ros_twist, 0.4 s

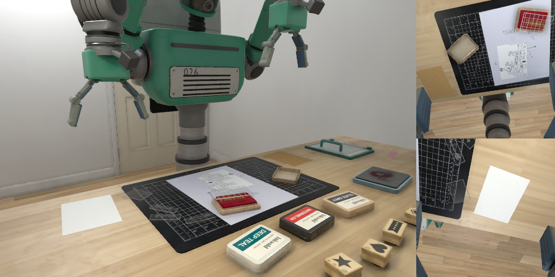R 356 -417 950, 0 0 -100, 0 -100 0, 116. L 472 -45 1059, 0 0 -100, 0 -100 0, 116. Base. Camera 887 -569 1042, -79 57 -23, 59 81 0

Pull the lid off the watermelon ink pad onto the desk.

right_twist: {linear: {x: 0.000, y: 0.000, z: 0.000}, angular: {x: 0.00, y: 0.00, z: 0.00}}
right_gripper: {position: 0.116}
left_twist: {linear: {x: 0.001, y: 0.000, z: 0.000}, angular: {x: 0.00, y: 0.00, z: 0.00}}
left_gripper: {position: 0.116}
cmd_vel: {linear: {x: 0.076, y: -0.149}, angular: {z: -0.068}}
